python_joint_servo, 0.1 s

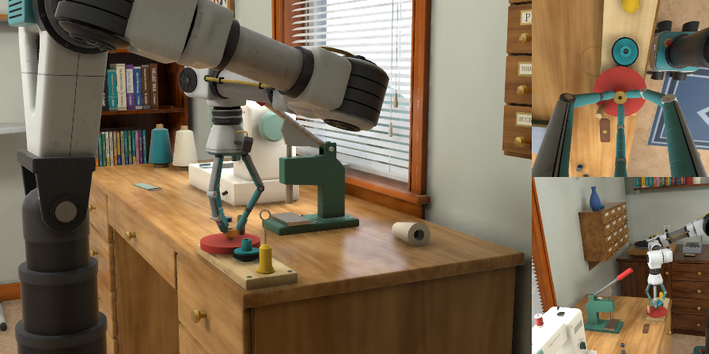R joints 73 9 -93 120 70 -95 -41, 372 128 68, 0 0 -100, -88 48 0, 24, tips 0 -19 198, 16 9 199, -15 10 199. Torso joints 344. Base. Camera -235 -1136 395, 47 87 -16, 88 -48 -1
arm.servo_j([1.279, 0.160, -1.624, 2.086, 1.226, -1.654, -0.717])
arm.gripper.move(0.024)
arm.move_thumb(0.000, -0.019, 0.198)
arm.move_index(0.016, 0.009, 0.199)
arm.move_middle(-0.015, 0.010, 0.199)
torso.move(0.344)
base.move(0.000, 0.000, 0.000)

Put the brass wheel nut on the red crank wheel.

arm.servo_j([1.340, 0.161, -1.674, 2.091, 1.258, -1.589, -1.291])
arm.gripper.move(0.022)
arm.move_thumb(0.000, -0.017, 0.198)
arm.move_index(0.016, 0.008, 0.198)
arm.move_middle(-0.014, 0.009, 0.198)
